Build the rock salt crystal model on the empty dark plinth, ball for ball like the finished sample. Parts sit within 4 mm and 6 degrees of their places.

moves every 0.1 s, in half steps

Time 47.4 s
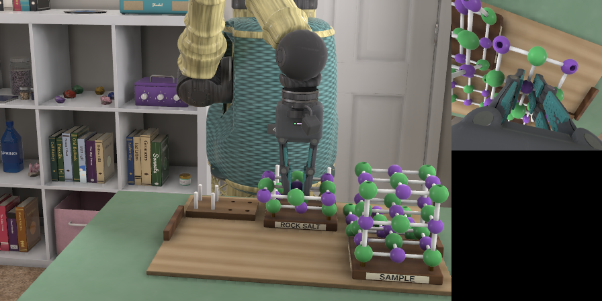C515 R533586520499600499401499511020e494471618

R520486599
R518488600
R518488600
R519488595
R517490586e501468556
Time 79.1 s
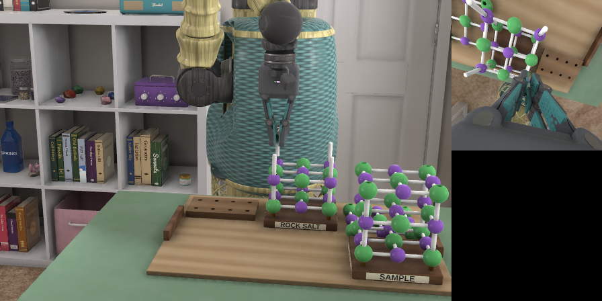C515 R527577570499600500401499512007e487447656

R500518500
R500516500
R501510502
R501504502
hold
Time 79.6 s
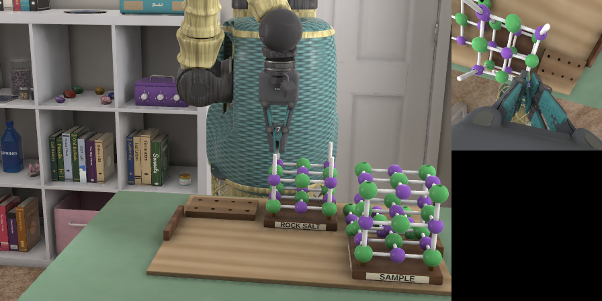C515 R527580570499600500401499512007e488448655

hold
R500502500500500500515
hold
hold
hold
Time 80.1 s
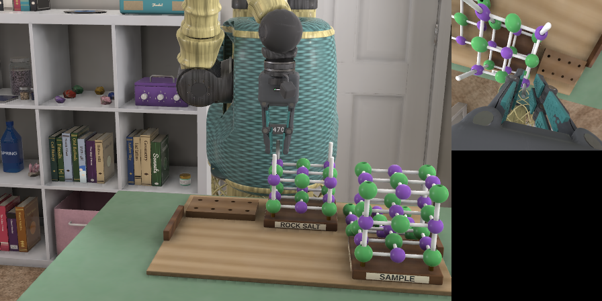C515 R527581570499600500401499512022e488448654

hold
hold
R500482500
R505464496500500500524
R526456487
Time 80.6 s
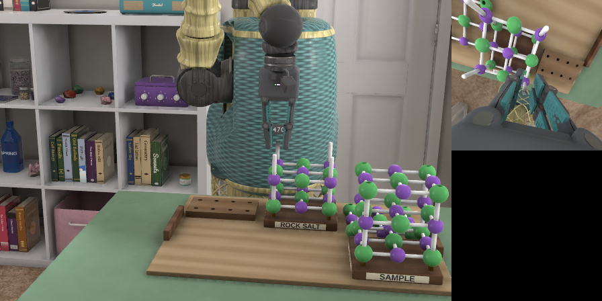C515 R527577569499600500401499512022e487447656

R550460476e519504495
R574486465e539514472
R585512459e557524455
R591528457e563532448
R591530457e563534448
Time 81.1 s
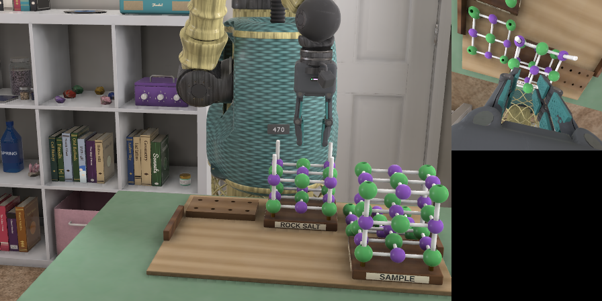C515 R547575560499600501401499512045e499452648

R591528457e557536447
R588528456e534542437
R586536457e530546435
R577546459e528550432
R565560469e521550433
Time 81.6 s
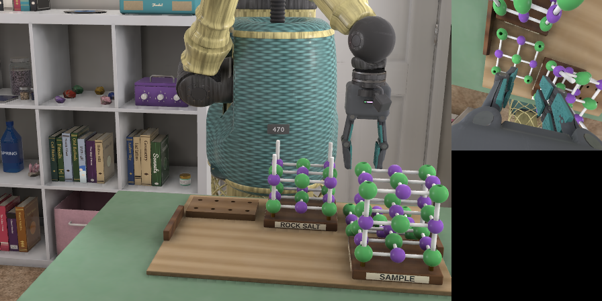C515 R570584549498600501401498512046e511464632

R545572477e521548445
R524568486
R509558495
R503540500
R498526501
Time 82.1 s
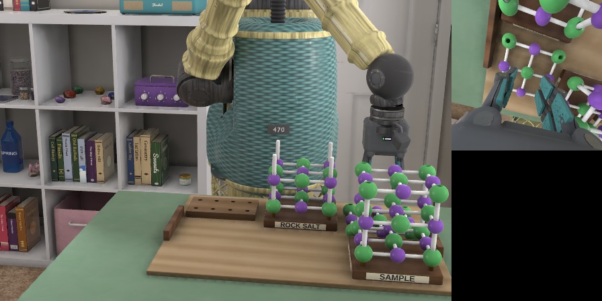C515 R577600545499600501401499512046e516473622

R500512500
hold
hold
hold
R498510491
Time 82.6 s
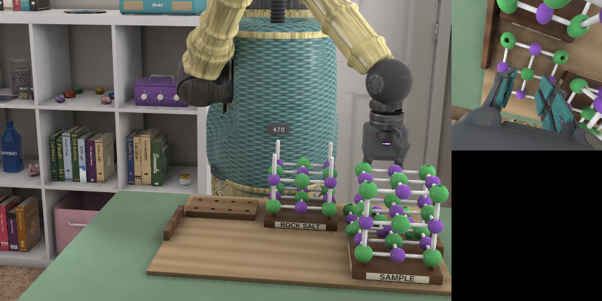C515 R577602545499600500401499512046e516474621

R500518484
R500518487
R501512494
R500518500e489510483
R500532500e479518471
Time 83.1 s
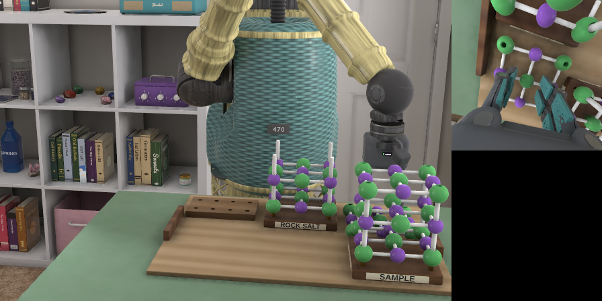C515 R577607543499600500401499512046e516477617

R499534498e486518476
R500522500
R502508503
hold
hold
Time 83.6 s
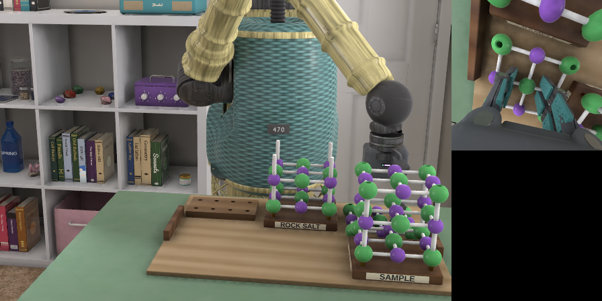C515 R577612543499600500401499512046e515480614

R498500501500498500460
R498498501500498500460
R500498500500500500460
hold
hold
hold
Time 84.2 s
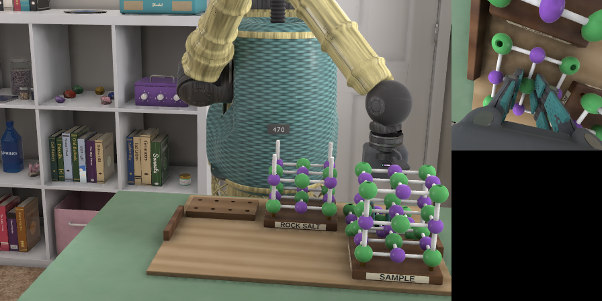C515 R577612543499600500401499511025e515480614

R500480500
R500458500
R500426500
R500404500
R500392500e476462534
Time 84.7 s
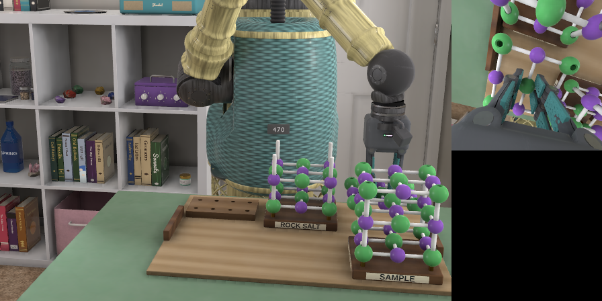C515 R577597543499600500401499511025e512473620

R501392502e475464533
R494392502e473464534
R482396506e469464538
R456416519e454462542
R430442530e439458543
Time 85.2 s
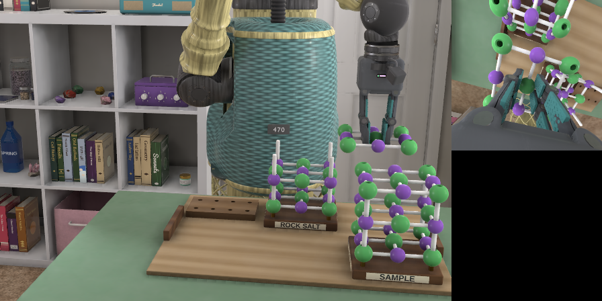C515 R570569546499600500401499511025e503463630

R409474536e430460540
R401494540e429468539
R404506540e432474536
R409508536501502502500e439478533
R427514530
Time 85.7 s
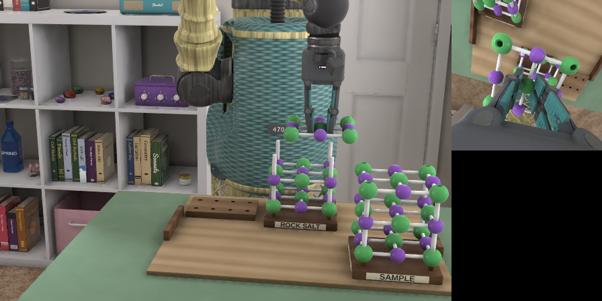C515 R547567555499600500401499512025e484454641

R448522521
R473524511
R491522505501500502500
R498512501
hold
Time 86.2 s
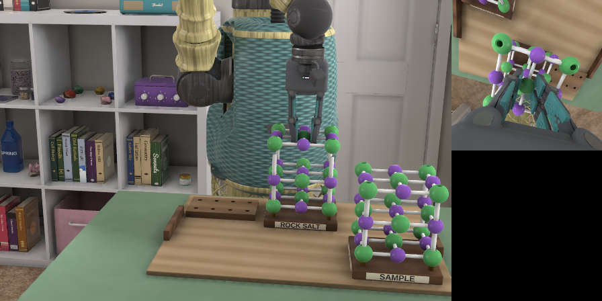C515 R539573558499600501401498512025e480453642

hold
R500502500
R500508500
R500512500
R500514500
R500518500
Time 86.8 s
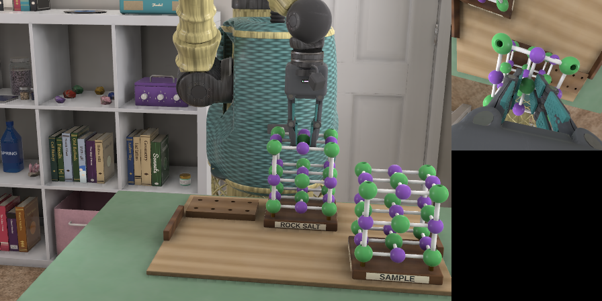C515 R539575558499600501401499512025e480454641

R500518500
R501512502
hold
R500500503502500499500
hold
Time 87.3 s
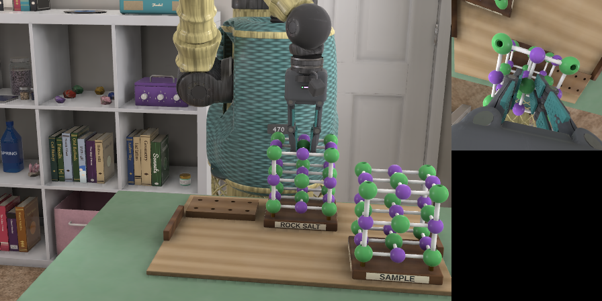C515 R539577558499600501401499512025e481454640

R500502500500500500500
hold
R500502500500500500519
hold
hold
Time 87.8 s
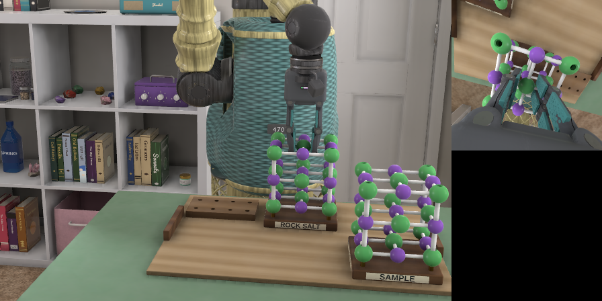C515 R539578558499600500401499512041e481454640

hold
hold
hold
R500484500
R500464500
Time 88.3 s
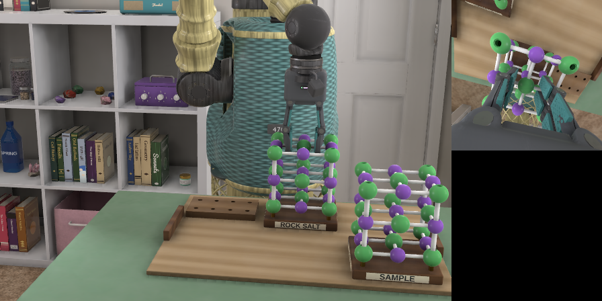C515 R539577558499600501401499512044e480454640

R501438502e482488522
R503420500500500500540
R502416499500500500540
R501426502500500500540
R500446500500500500540
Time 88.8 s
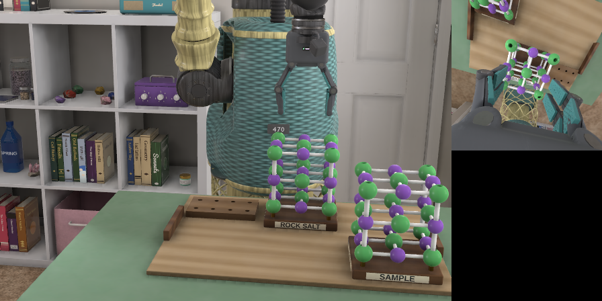C515 R540557558499600500401499512087e477450648

R500466500502500499525
R502484499
hold
hold
hold
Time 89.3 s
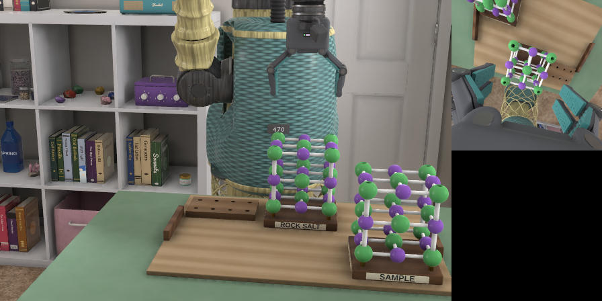C515 R540553558500600501401500512112e476450649

hold
hold
R500500500
hold
hold
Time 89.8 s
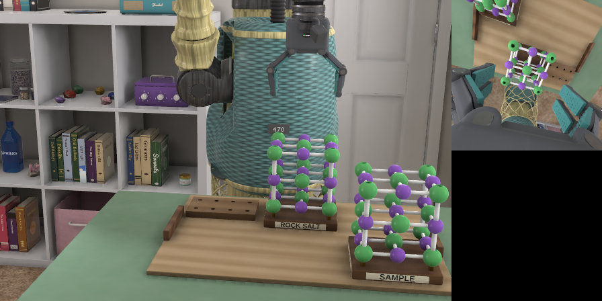C515 R540553558500600501401500512112e476450649

hold
hold
hold
hold
hold
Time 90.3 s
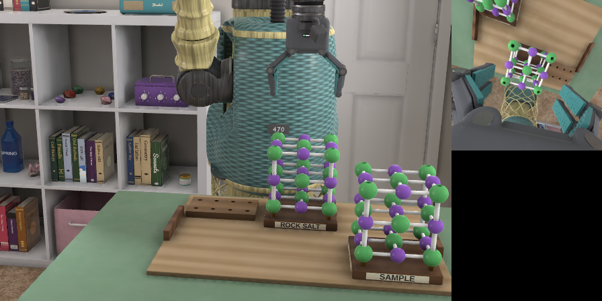C515 R540553558500600501401500512112e476450649

done
